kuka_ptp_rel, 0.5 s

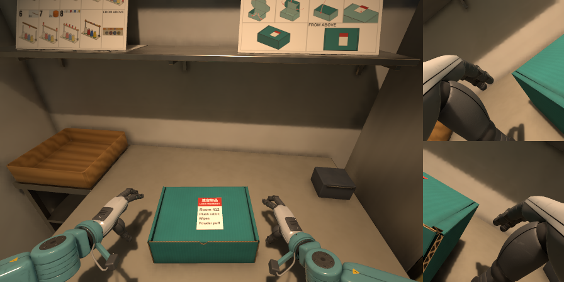R joints 41 48 -76 105 -32 -47 110, 533 -176 78, 56 24 -79, 82 -5 57, 96, tips 15 -12 123, 21 105 125, 4 107 126. L joints 35 60 -61 115 -12 -39 87, 515 229 120, 49 -20 -85, -86 8 -51, 96, tips 15 12 123, 21 -106 124, 4 -107 125. Torso joints 399. Base. Head 0 32. Camera 130 0 616, 85 0 -52, 0 -100 0

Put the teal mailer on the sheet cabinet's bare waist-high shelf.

R: PTP_REL {A1 -0.54, A2 -2.88, A3 0.08, A4 -3.60, A5 -1.62, A6 0.71, A7 0.74}
L: PTP_REL {A1 -7.01, A2 -12.79, A3 3.95, A4 -14.10, A5 -18.40, A6 3.85, A7 12.04}
